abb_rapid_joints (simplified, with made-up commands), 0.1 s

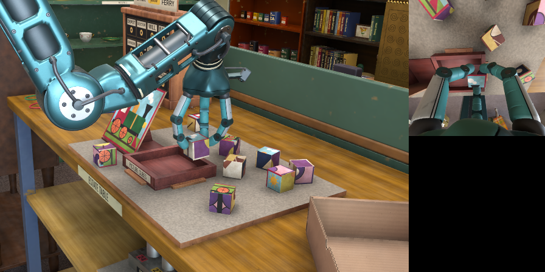R joints -15 17 105 36 -99 129, 458 164 90, 1 0 -100, -19 -98 0, 33, tips 0 -14 152, 13 7 151, -39 22 154. Torso joints 682. Base. Camera 241 -718 406, 23 92 -33, 97 -22 4
MoveAbsJ [-14.8,17.2,105.0,35.6,-99.5,128.8], v10, fine, tool0;
g_MoveTo 32.8;
Set_thumb [0.0,-14.4,151.7];
Set_index [12.8,7.4,151.4];
Set_middle [-38.9,22.5,153.5];
Set_torso [681.7];
Set_base [0.0,0.0,0.0];

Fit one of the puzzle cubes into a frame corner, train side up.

MoveAbsJ [-15.2,17.9,101.5,36.7,-98.4,126.1], v150, fine, tool0;
g_MoveTo 30.0;
Set_thumb [0.0,-14.6,151.5];
Set_index [12.9,7.4,151.3];
Set_middle [-35.5,20.8,153.2];
